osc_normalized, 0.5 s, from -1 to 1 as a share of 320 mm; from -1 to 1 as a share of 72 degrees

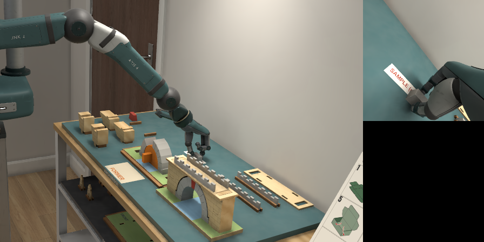R 152 724 37, 18 2 -98, -10 100 0, 7, tips 15 30 125, 16 60 126, 6 43 74. Base. Camera 1546 25 732, -86 39 -35, 39 92 7

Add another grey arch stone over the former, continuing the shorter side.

[0.004, -0.005, 0.063, 0.000, 0.000, 0.000, 1.00, 0.000, 0.015, 0.000, -0.001, -0.013, -0.001, 0.000, 0.000, -0.016, 0.000, 0.000, 0.000]
